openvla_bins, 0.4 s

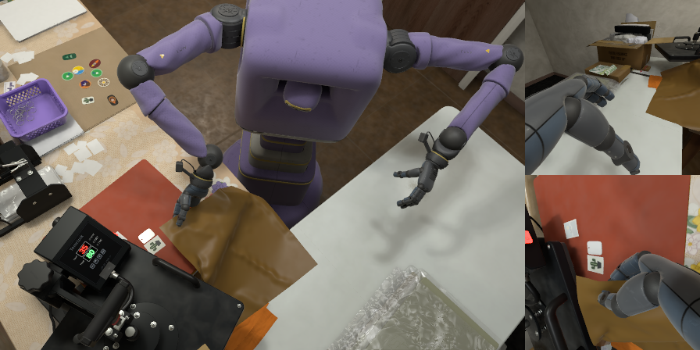R -227 134 1143, -12 92 -37, -48 27 84, 0, tips 24 34 105, 26 48 106, 7 48 106. L 410 41 1217, -70 38 61, 1 -85 53, 83, tips 17 11 104, 26 -92 106, 7 -92 106. Camera 1279, 11 -46 -88

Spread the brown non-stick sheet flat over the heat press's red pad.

103 115 138 132 144 126 0 128 128 128 128 128 128 128 128 128 128 128 128 128 128 128 255 128 128 128 128 128 128 128 128 128
